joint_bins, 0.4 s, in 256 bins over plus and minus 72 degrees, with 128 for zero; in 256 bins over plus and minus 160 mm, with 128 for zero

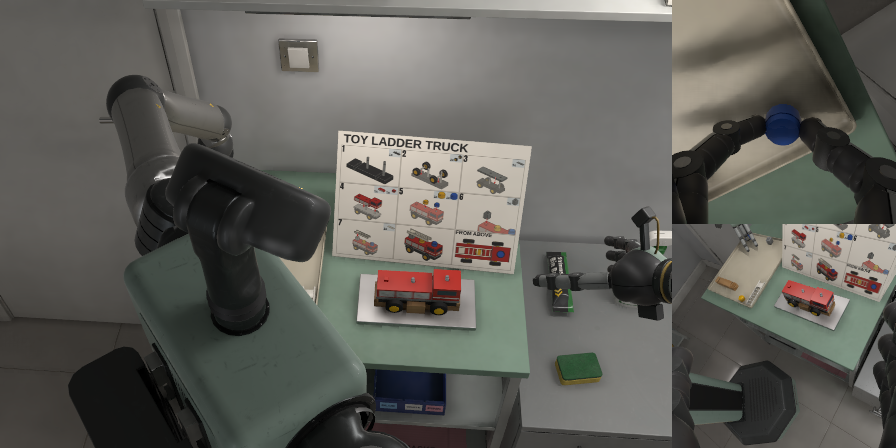R joints 90 49 -68 93 -74 40 159, 550 -106 511, -9 78 -61, 97 -8 -24, 126, tips 0 -75 145, 23 74 147, 0 74 147, -23 74 147. L joints 64 80 -117 68 -38 12 9, 316 689 36, 1 1 -100, -24 97 1, 21, tips 0 19 145, 23 -91 139, 0 -19 146, -23 -91 139. Torso joints 908. Base. Camera -109 -486 1443, 34 54 -77, 83 -56 -3

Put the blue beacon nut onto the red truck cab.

128 128 128 127 128 128 128 255 128 128 128 128 128 128 128 128 128 128 128 128 130 150 134 183 136 74 163 13 128 128 128 128 130 129 128 128 128 128 130 129 128 128 128 128
